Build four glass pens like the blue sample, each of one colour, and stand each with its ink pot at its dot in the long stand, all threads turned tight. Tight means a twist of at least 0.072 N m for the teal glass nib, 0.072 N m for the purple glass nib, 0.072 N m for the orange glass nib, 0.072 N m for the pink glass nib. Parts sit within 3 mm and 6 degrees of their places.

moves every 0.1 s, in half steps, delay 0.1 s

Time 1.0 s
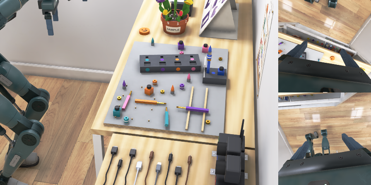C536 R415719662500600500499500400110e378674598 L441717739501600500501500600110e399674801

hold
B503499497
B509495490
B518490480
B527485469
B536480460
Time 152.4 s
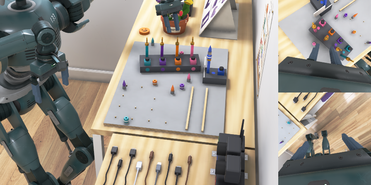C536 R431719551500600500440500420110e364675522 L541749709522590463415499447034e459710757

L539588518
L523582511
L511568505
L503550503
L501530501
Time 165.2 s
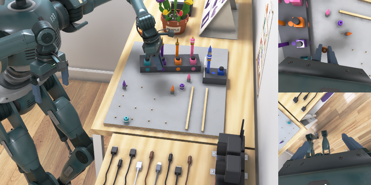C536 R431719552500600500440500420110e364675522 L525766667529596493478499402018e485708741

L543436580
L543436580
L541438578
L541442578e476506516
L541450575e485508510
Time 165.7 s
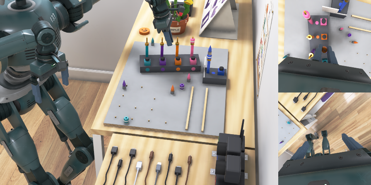C536 R431719551500600500440500420110e364675522 L536749689529596493478499402018e473707750

L531474557e489504506
L518498534e492500503
L507510515e494500500
L503512506e497500500
L501508501e499500499
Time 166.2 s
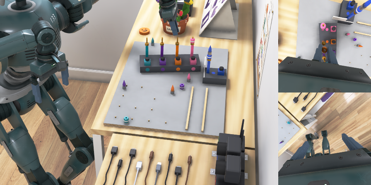C536 R431719552500600500440500420110e364675522 L542746700529596493478500402018e470708752

Le499500499
hold
hold
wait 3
L507500498
L513500498
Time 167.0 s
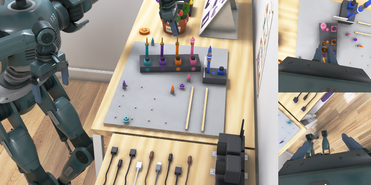C536 R431719552500600500440500420110e364675522 L542746700529596493478500402018e470708752

L516500498
L513502498
L507504498
L503508500
L500520500
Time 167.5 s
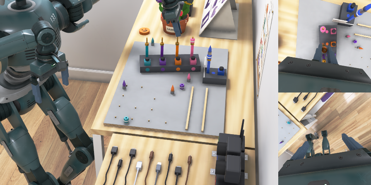C536 R431719551500600500440500420110e364675522 L545747700529596493478500402018e472708750

L500530500
L500522500
hold
hold
hold
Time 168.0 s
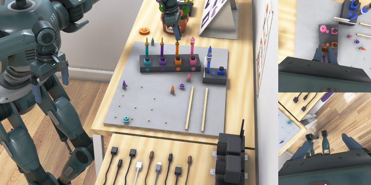C536 R431719551500600500440500420110e364675522 L545751700529596493478500402018e471708751

L500504500
L500510500
L500516500
L499518501
L499514501
L500508500
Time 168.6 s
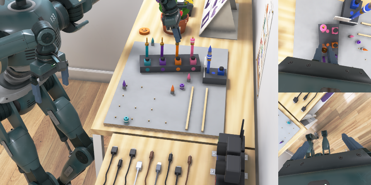C536 R431719551500600500440500420110e364675522 L545754700529596493478500402018e471708751

hold
hold
hold
L500500500500500500514
hold
hold
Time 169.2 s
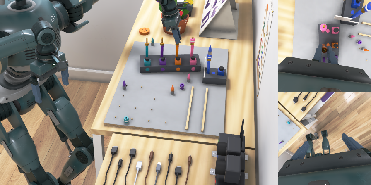C536 R431719551500600500440500420110e364675522 L545755700529596493478500402023e471708751

hold
hold
hold
L500480500
L500458497500500500503
L501444484
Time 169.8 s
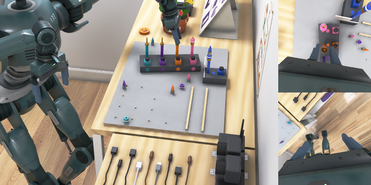C536 R431719552500600500440500420110e364675522 L545754700529596493478500402032e471708751

L502446466
L503474436
L505512414
L506544404
L505560405
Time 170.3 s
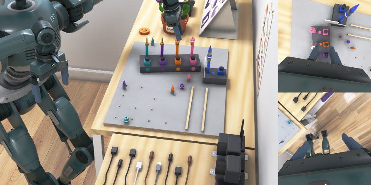C536 R431719552500600500440500420110e364675522 L546746687529596493478500402035e479707745

L502566408500500500500
L504566409e554502444
L506566409e551502438
L505564411e548508435
L502560422e540514438
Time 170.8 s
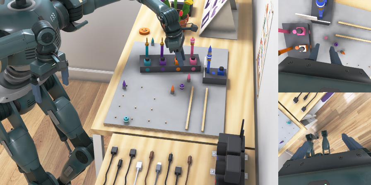C536 R431719552500600500440500420110e364674522 L547763662528596494478500402035e494707731

L503550439
L499534466
L501520487
hold
L500502500
